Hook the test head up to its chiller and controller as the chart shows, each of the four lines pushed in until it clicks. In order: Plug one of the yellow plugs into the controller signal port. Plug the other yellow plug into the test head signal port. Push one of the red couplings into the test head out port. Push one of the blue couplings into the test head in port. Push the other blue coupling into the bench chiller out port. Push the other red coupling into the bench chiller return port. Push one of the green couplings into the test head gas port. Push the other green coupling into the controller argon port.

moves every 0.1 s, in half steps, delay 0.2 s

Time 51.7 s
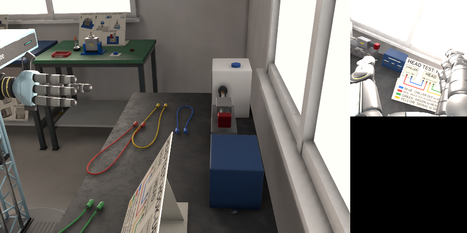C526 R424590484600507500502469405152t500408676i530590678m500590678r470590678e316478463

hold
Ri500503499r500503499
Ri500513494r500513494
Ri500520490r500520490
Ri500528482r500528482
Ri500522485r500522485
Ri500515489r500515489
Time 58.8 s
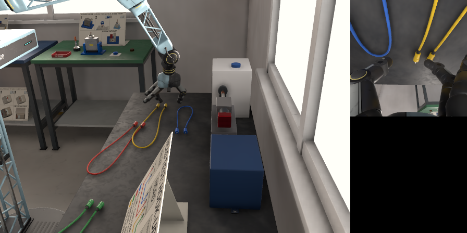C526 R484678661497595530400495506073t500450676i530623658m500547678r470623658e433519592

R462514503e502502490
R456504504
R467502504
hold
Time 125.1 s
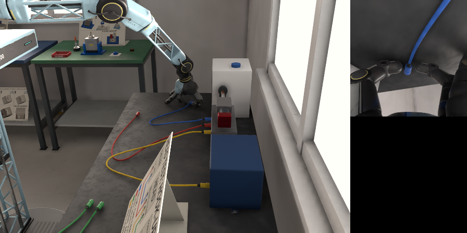C526 R510688670512593535412494547026t500474657i530622659m500524660r470625657e436545592

R498506501t500504501i500499501m500495500
R497508503i500498502
Rm500495500
Rt500502501m500495500
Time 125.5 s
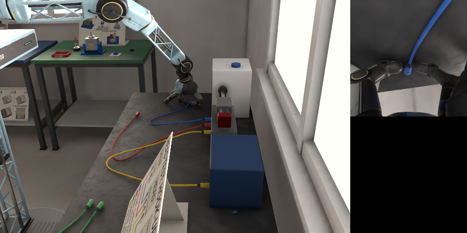C526 R511688670513593534412495547023t500475657i530626655m500522660r470625657e436544593

Rt500502501m500495500
Rt500502501m500495500
Rt500503501m500495500
Rt500499501m500499500
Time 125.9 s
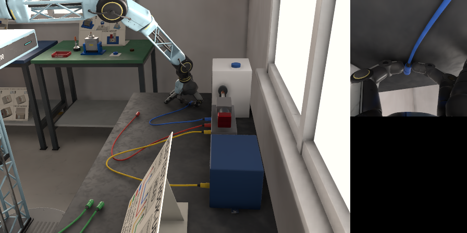C526 R511688670513593534412495546014t500478657i530626656m500516660r470625657e436544593

Rt500506498i500497503m500489494r500498502
Rt500513493i500494505m500478485r500494505
Rt500518489i500492507m500471478r500491508
Rt500518490i500492507m500473480r500492507
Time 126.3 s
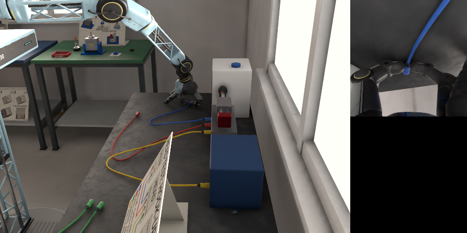C526 R510688670513593534412495546009t500480656i530625657m500513659r470624658e436544593

Rt500519490i500502498m500472481r500506494
Ri500503497
Ri500505495r500507494
Ri500506494m500471480r500507494
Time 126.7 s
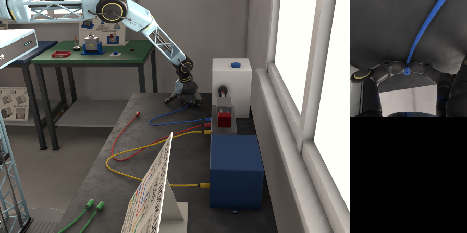C526 R510688670512593535412494546008t500481656i530624658m500512659r470618663e436545593

Ri500506494r500507494
Ri500506494r500504496
hold
hold
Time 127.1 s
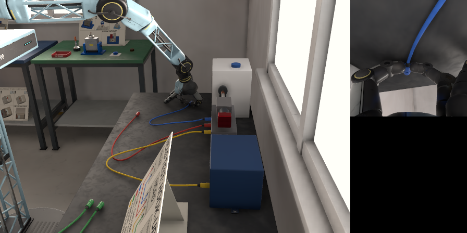C526 R510688670513593534412495547007t500481656i530628654m500512659r470625657e436545593

hold
hold
R498490501
R500472500501502502500
R508452499502510499500
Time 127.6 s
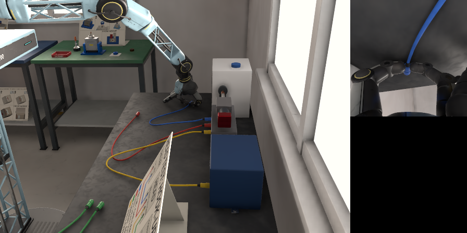C526 R510688670513593534412495547007t500481656i530631650m500512659r470623658e436544593

R515444495503518497500
R528454494505534496500e489442529
R537468490505548496500e485452550
R540480483501558497500
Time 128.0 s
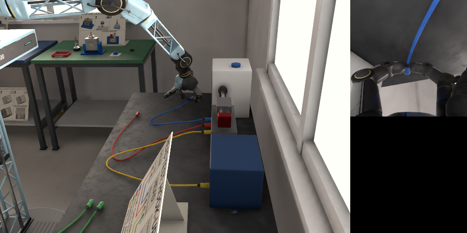C526 R512680670516592534415495553007t500481657i530631650m500512659r470623658e435536593

R534486472497562499500
R526492465494566502500
R519498457494568502500
R509504450494566501500
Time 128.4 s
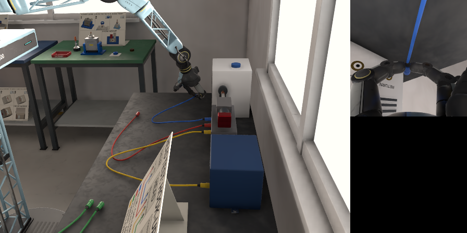C526 R520675666530592527442495581007t500481657i530631650m500512659r470623658e431527606

R500506445494560501500
R496504450493552499500
R495506454495542498500
R504506468495528498500
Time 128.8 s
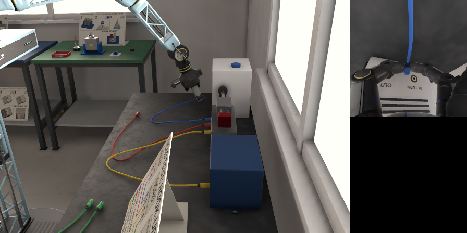C526 R523675655537593508485497599007t500481657i530631650m500512659r470623658e423525624

R513506479496516500500
R511504491497508499500
hold
hold
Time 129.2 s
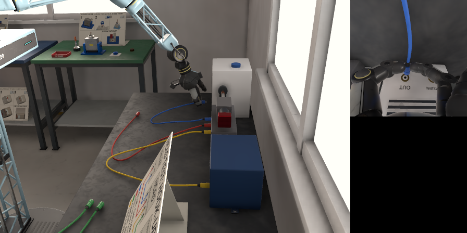C526 R524676648538592498508499600007t500481657i530631650m500512659r470623658e419528632

hold
R499500498
hold
R504498498499500503500
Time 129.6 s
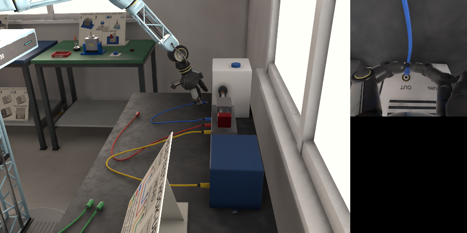C526 R524676648539592497509500600007t500481657i530631650m500512659r470623658e419529633

R510498498
R513498499501500502500
R511498500501500502500
R508498499
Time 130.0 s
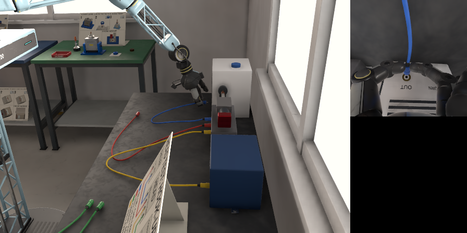C526 R525676647538593496509500600007t500481657i530631650m500512659r470623658e419530633

R508500499
R510500498
R510500498
R510498498
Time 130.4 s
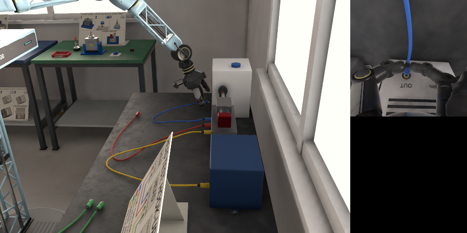C526 R527676647537593496509500600007t500481657i530631650m500512659r470623658e420531631

R511498500
R511496500500498500500
R511496500500496500500
R513496499500494500500
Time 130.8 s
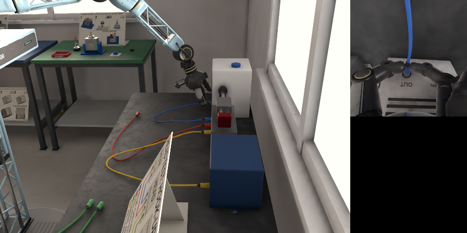C526 R529676647537593496509500600007t500481657i530631650m500512659r470623658e421533630

R515496500502492499500
R517496499502492499500
R520494500502494499500
R522494501
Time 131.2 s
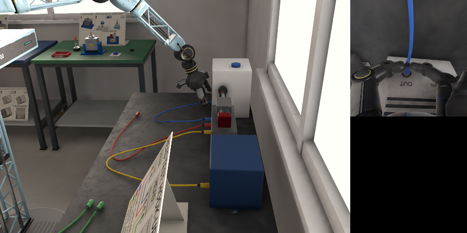C526 R530676647537593498505500600007t500481657i530631650m500512659r470623658e422533628

R524496500
R522496501i500494506r500505495
R524494500r500506494
hold
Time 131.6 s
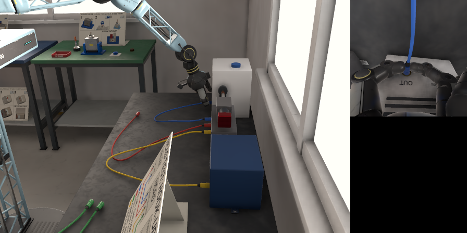C526 R532676647536593499502500600007t500481657i530631650m500512659r470624658e424534626

Rr500506494
Rr500506494
hold
R522494499
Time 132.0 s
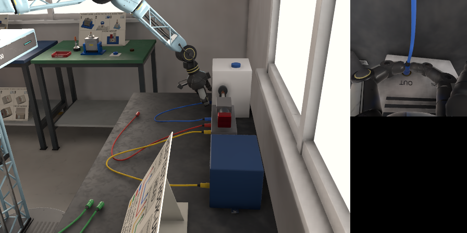C526 R532676647536593499502500600007t500481657i530626656m500512659r470627655e424534626

R513494501
R507494501
R503494501
R501494502500498500500
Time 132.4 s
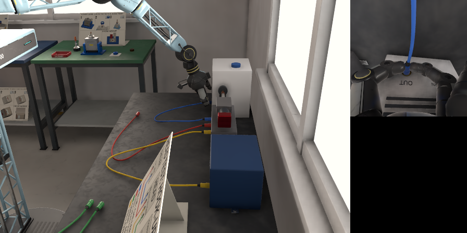C526 R532676647537593499503500600007t500481657i530626656m500512659r470632650e424534626

R498496501
hold
hold
R498496501
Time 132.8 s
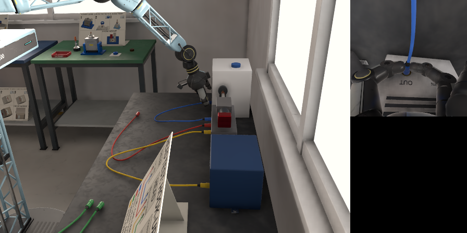C526 R532676647537593499502500600007t500481657i530626656m500512659r470632650e424533626

R496496502
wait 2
Rt500510495m500484491r500497503
Rt500500499m500499500r500500499
Rt500499500m500501500r500501499
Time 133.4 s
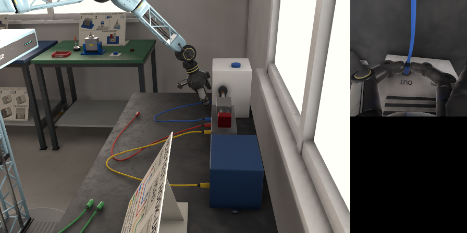C526 R532676647537593499502500600007t500481658i530626656m500511659r470632650e423533626

Rr500502498
Rt500500499m500500499r500501499
Rt500499499m500501499r500500501
Rt500495499m500505499
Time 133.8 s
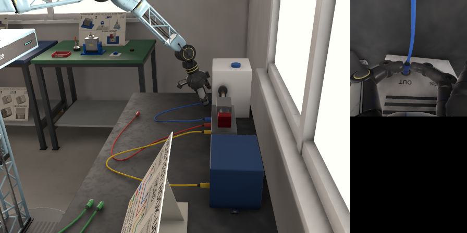C526 R531675647537593500502500600011t500479658i530626656m500513660r470632650e423532626

Rt500493500m500509500r500497503
Rr500496504
Rt500499501i500499501r500498502
Rt500502500
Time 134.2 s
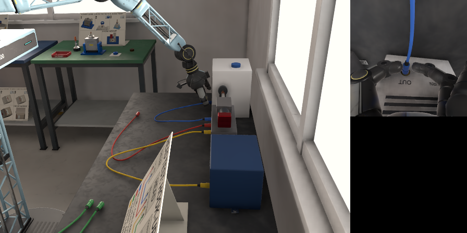C526 R531675647537593500502500600021t500474657i530626656m500518659r470627654e423532626

Rt500504500r500501499
Rt500503500r500501499
hold
Rr500501499
hold
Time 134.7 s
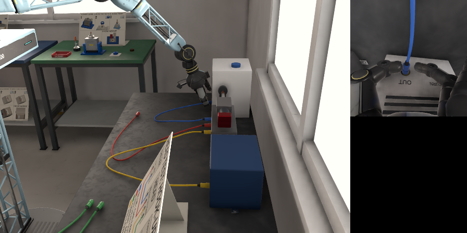C526 R531675647537593500502500600022t500476658i530625657m500522660r470624657e423532626

hold
R497488499t500498500m500502500
R493472499
R487454501500498500500t500498500m500502500e485452511
R476446500498496501500e484440509
R453442503497488503500e483420501
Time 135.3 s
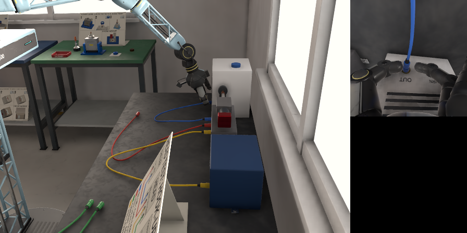C526 R531673647537593500502500600024t500475658i530625657m500523660r470624658e423529626

R426446501496478506500
R400454502493466509500
R385460502493454514500
R380466500495444518500
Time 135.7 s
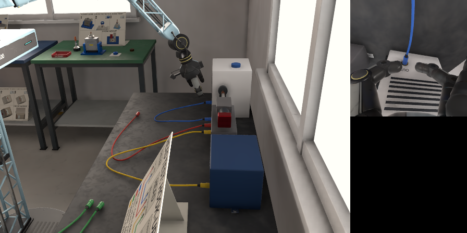C526 R521661648535593501493501600026t500474658i530625657m500524660r470624658e419513627

R379470493497438519500
R382476490501436517500
R386484488506436515500
R393496483510440513500
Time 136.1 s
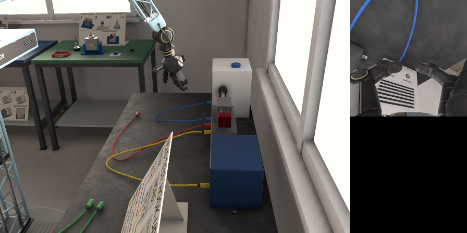C526 R496654647524597509455503589026t500474658i530625657m500524660r470624658e417493614

R397506479513444510500
R395518480516446506500
R390536478519446503500
R395554478517450499500
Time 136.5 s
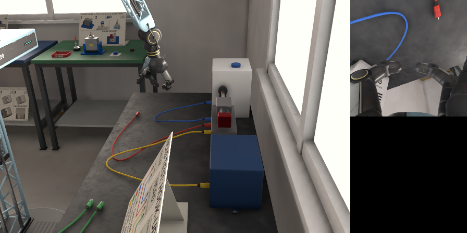C526 R472653645510597521422495562027t500474658i530625657m500524660r470624658e421486591

R411570482514458496500
R430574489510470493500
R446570491506480493500
R466556493502488495500
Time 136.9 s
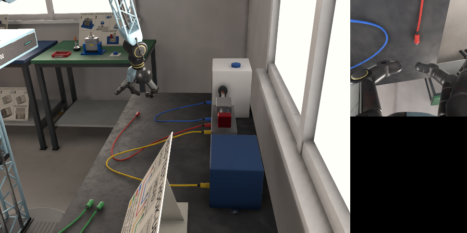C526 R451663641502594533405491529027t500474658i530625657m500524660r470624658e427494572

R481542495501492497500
R495526498
hold
hold
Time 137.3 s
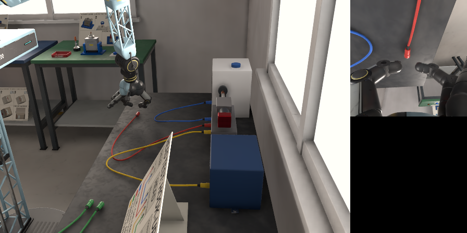C526 R443675640501593536402494518027t500474658i530625657m500524660r470624658e431503573

R498500501
hold
R500508500502498499500
R500520500506496499500
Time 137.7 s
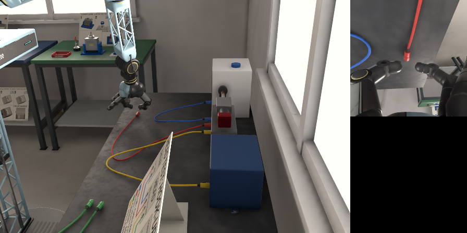C526 R443676640501593536402494518027t500474658i530625657m500524660r470624658e431504573

R502534499509496500500
R502546499506496499500
R501544502504496500500
R498534501
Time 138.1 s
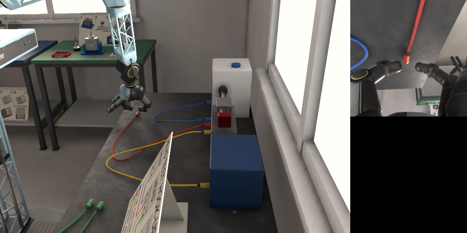C526 R443681640500592539401494516027t500474658i530625657m500524660r470624658e433510568

R501520497502500499500
hold
R497506499
hold
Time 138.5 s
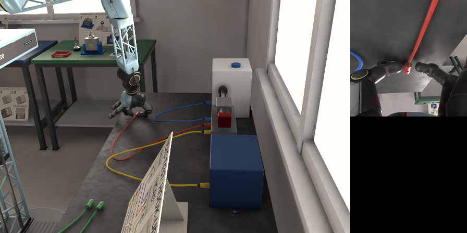C526 R443687640500591541401494514026t500475657i530625657m500524660r470624658e435518565

Rt500498502
Rt500502502m500497500r500501499
Rt500504501m500495500
hold
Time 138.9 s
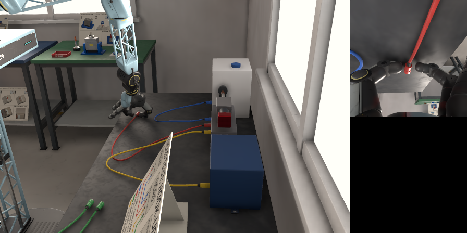C526 R443687640501591541401494514025t500475656i530625657m500524660r470624658e435518566

R496506500t500503501m500495500
Rt500502501m500495500
Rm500495500
Rt500502501m500495500
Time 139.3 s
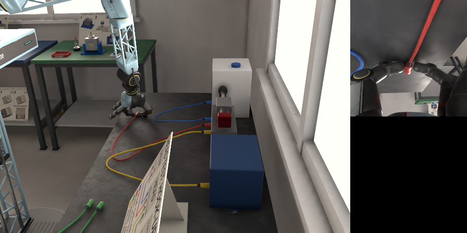C526 R443687640501591541401494514017t500478656i530625657m500519660r470623658e435518566

Rt500503501m500495500
Rt500498501m500499500
Rt500505498i500497503m500489494r500499500
Rt500513493i500494505m500478485r500496503
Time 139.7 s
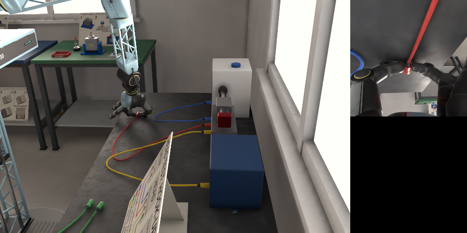C526 R443687640501591541401494514011t500480657i530625657m500514660r470623659e435518566

Rt500519489i500493506m500471478r500493506
Rt500518490i500492506m500473480r500493505
Rt500520490i500492506m500471480r500495504
Ri500492506r500495503
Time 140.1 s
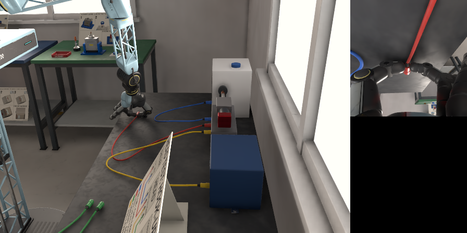C526 R443688640501591541401494514008t500480656i530620661m500512659r470616665e435518566

Ri500492505r500494504
Rt500519489i500492505m500470478
Ri500492505r500494504
Ri500492505
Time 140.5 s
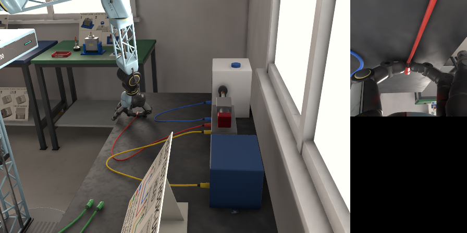C526 R443687640501591541401494514008t500481657i530611668m500512660r470609669e435518566

Ri500492504
Ri500495502r500499500
hold
Ri500495502
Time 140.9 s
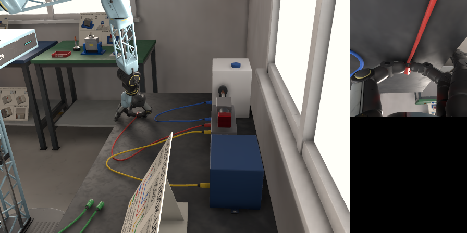C526 R443687640501591541401494514008t500481657i530602673m500512660r470604673e435518566

Ri500514492r500514490
Ri500518488r500518487
Ri500518488r500518487
Ri500517486r500513490
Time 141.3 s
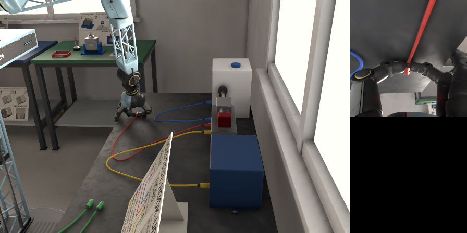C526 R443687640501591541401494514008t500481657i530602673m500512660r470605671e435518566

Ri500511491r500507494
hold
Rr500501499
hold
